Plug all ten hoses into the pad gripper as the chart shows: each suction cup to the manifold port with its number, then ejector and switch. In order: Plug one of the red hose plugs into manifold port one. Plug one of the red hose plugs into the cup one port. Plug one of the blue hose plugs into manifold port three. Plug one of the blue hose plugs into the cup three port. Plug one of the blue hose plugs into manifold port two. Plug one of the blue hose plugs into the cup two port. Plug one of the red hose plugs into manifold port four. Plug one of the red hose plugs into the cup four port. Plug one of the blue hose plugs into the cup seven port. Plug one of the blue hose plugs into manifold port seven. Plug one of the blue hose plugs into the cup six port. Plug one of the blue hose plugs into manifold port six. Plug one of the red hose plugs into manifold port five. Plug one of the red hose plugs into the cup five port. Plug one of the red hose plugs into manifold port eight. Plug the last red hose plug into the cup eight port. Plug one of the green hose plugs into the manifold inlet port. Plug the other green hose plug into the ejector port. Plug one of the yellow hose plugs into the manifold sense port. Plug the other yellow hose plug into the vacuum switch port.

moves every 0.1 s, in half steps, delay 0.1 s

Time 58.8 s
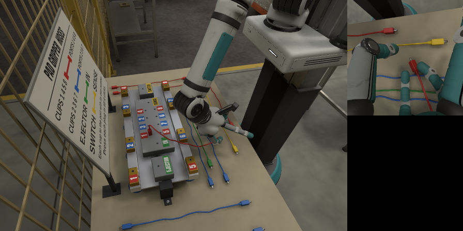C547 R544654376554580528445558440047t500469646i612463630m518526646r482526646l387463629e553522404

hold
hold
R502508501503502500500
R502520501504504501500
R503526500
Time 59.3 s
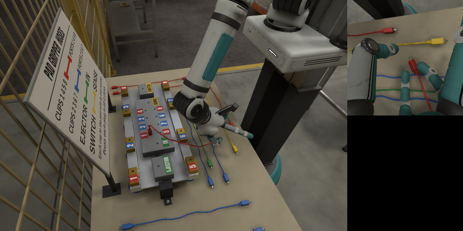C547 R544654376554579528445559441047t500469646i612463630m518526646r482526646l387463629e553523403

R501522498
R501516498
R500508500t500501500m500499500r501499500
R500504500t500504500m498496500r502496500
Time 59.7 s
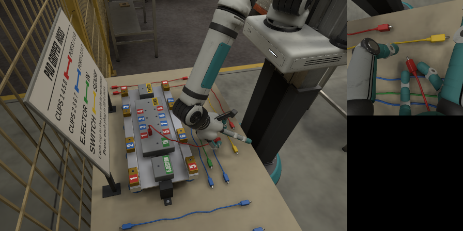C547 R544659375554579528444559442047t500469646i612463630m518526646r482526646l387463629e552527402

R498502499
R498502499t500504500m497496500r503496500
R498502499t500504500m497496500r503496500
R498502499t500504500m497496500r503496500
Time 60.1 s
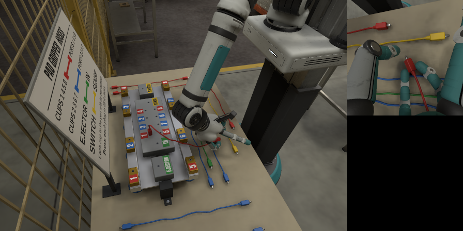C547 R544660375554579528444559442039t500473646i612463630m516522646r484522646l387463629e551529401

R498502499t500504500m497496500r503496500
Rt500504500m497496500r503496500
R500500503t500504500m497496500r502498500
Rt500504501m496495500r500501500
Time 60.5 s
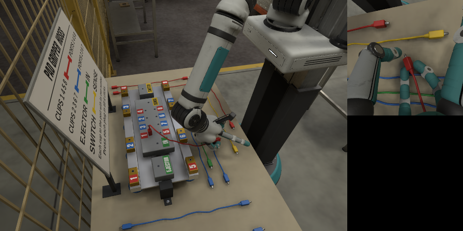C547 R543661374554579528444559442029t500478646i612463630m514519647r486518647l387463629e551530401

Rt500504500m495495499
Rt500505500m495495499
Rt500506500m495494499
Rt500505500m495495499
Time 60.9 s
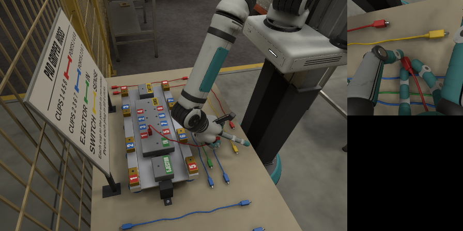C547 R543661374554579528444559442023t500483647i612463630m512514648r485517647l387463629e551530401

Rt500505500m494495499
Rt500505500m494495499
Rt500505500m494495499
Rt500505500m493494501
